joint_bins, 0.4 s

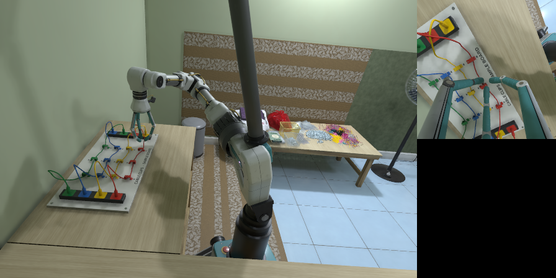R joints 151 78 -106 131 114 -104 -51, 473 -342 125, 0 0 -100, -27 96 0, 15, tips 0 -14 200, 12 7 199, -13 7 199. Torso joints 141. Base. Camera 466 719 732, -25 -83 -49, -97 24 8

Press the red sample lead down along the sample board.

143 136 144 144 154 112 145 65 128 115 128 140 135 128 117 134 128 128 128 128 128
